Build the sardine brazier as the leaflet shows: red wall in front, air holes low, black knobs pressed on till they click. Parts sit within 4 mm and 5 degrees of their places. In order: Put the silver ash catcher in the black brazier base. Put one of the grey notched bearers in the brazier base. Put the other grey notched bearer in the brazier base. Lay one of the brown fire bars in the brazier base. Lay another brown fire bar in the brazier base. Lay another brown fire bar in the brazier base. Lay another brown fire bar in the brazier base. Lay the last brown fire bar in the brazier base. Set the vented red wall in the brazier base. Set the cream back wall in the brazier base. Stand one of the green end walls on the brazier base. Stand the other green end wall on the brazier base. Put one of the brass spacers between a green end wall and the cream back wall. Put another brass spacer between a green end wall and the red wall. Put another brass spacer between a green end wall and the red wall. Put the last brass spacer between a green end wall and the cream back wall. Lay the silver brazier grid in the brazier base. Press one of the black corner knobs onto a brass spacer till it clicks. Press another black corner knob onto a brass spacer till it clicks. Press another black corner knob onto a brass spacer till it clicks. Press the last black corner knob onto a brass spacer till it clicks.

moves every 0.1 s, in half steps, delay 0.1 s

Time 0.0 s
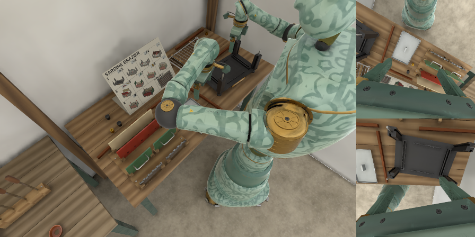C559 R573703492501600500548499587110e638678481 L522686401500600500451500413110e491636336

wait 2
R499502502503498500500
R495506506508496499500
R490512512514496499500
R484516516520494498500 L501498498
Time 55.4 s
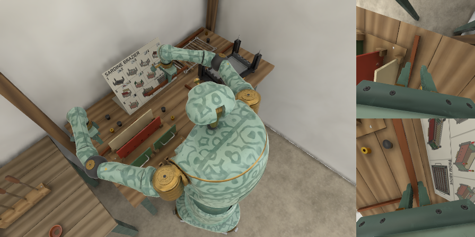C559 R482741471500600500431500573014e552701461 L385760371520597484425526561025e412707319

R578444588500504500500
R585460591
R591468588
R597470583501504498500
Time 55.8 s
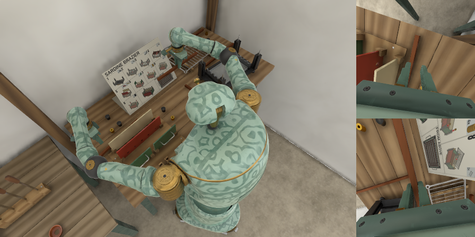C559 R498733490500600500432500574014e563696463 L385760371520597484425526561025e412707319

R604472575
R611474566500504500500
R615474556502504501500
R621472545
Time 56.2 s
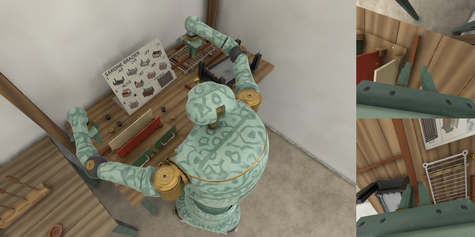C559 R521728505500600499434500575014e577694464 L385760371520597484425526561025e412707319

R621472535501502498500
R624478529501504498500
R625488525
R620510524500504500500
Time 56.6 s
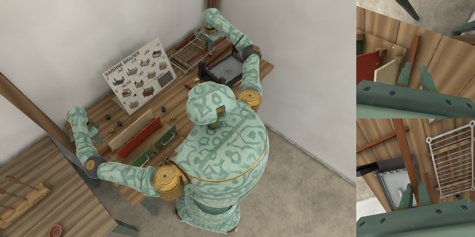C559 R546725512500600500436500577014e593693461 L385760371520597484425526561025e412707319

R607540521
R578560515
R543566507501502498500
R517548501
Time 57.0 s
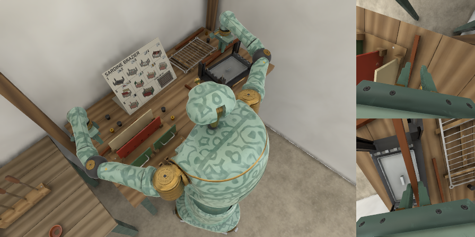C559 R563736515500600500437500577014e603697457 L386760371520597484425526561025e412707319

R504522498500502500500
hold
R500494497
hold
hold
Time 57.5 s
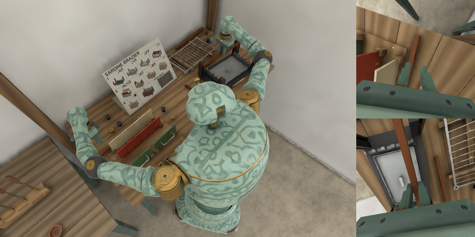C559 R564740515500600500437500578014e604698457 L385760371520597484425526561025e412707319

hold
R500494497 L500498497
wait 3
R515524510
R527556517
R527576517501502498500
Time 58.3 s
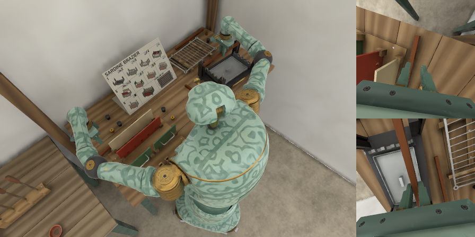C559 R564741516500600500437500578014e604698457 L385760371520597484425526561025e412707319

R517572511
R506554502
R501536498
R501516498
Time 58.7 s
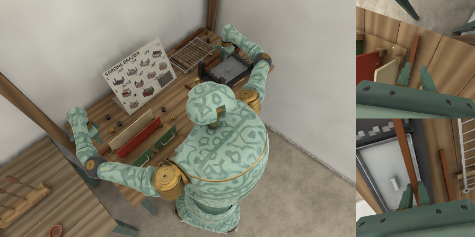C559 R568756519501600500438500578014e604702456 L385760371520597484425526561025e412707319

hold
hold
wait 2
R500498497
R500502497500500500510
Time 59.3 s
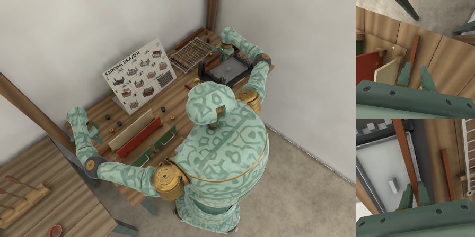C559 R568759519500600500438500579014e604703456 L385760371520597484425526561025e412707319

R501502498500500500507 L501498498
hold
hold
R501494498 L504500501
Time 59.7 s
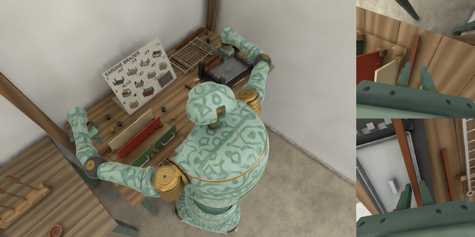C559 R568759519500600500438500579021e604703456 L385760371520597484425526561025e412707319

R501470498 L523506516
R499446504502504501504 L544512534
R492450525509526505500 L566522552
R485472550518548510500 L575532560
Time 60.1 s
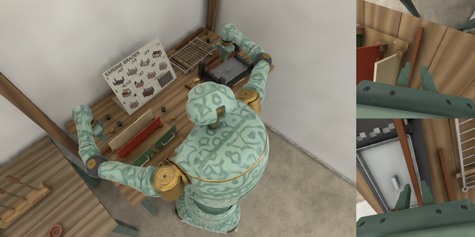C559 R568752520500600501440499580025e604702456 L391762376520597484425526561025e413708320

R482504568522562511500 L570548547
R483530571524564509500 L552558528
R486548558523562506500 L532556508501498498500
R491552542523554503500 L515544497
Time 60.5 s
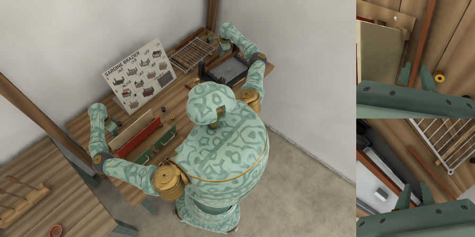C559 R564756534497598519484481597025e598704459 L404774385520597484425526561025e416715326

R499534523516534503500 L507524495
hold
R503502500
hold
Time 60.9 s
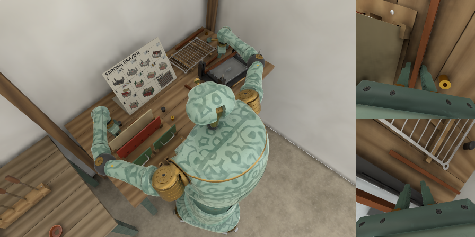C559 R564760537500597526499474597025e597706458 L405777384521597484425526560025e417717325

L498498499500500500475
hold
L501498498
hold
